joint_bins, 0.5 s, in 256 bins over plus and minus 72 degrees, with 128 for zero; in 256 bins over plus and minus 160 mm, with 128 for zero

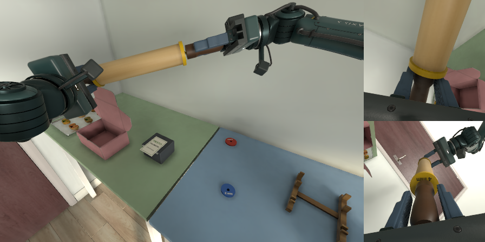R joints 119 46 -106 82 -1 60 131, 507 -87 521, 0 97 -23, -92 9 39, 43. L joints 133 53 -120 136 -156 71 25, 511 183 461, 99 -3 -11, -11 -24 -97, 32. Torso joints 497. Base. Head -6 34. Camera 118 -9 583, 82 -8 -57, -10 -100 0

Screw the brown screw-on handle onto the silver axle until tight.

112 130 152 128 110 129 36 100 128 128 128 128 128 128 128 1 128 128 128 128 128 128
